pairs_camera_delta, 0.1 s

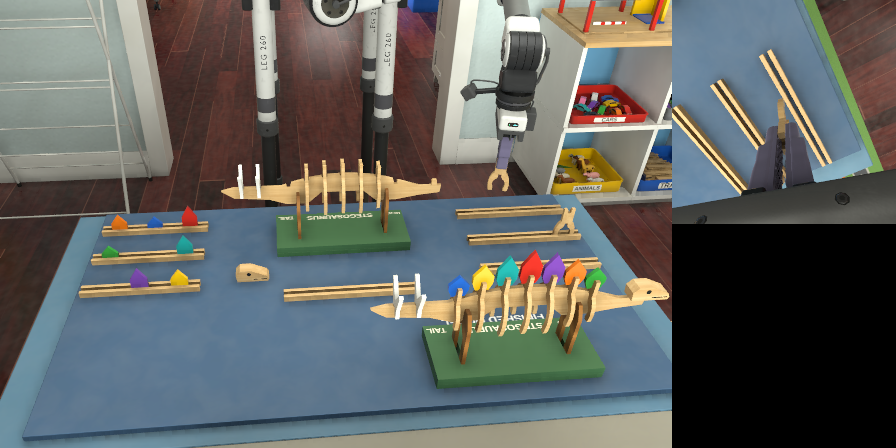R 330 -125 1178, 0 81 59, 18 -58 80, 5. Base. Camera 739, 1 -81 -59

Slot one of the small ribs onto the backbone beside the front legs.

position x=-29 y=-11 z=-19 rotation rx=-0.1 ry=+8.1 rz=+5.9 grip=-5 | base forward=+0 left=+0 turn_left=+0.0
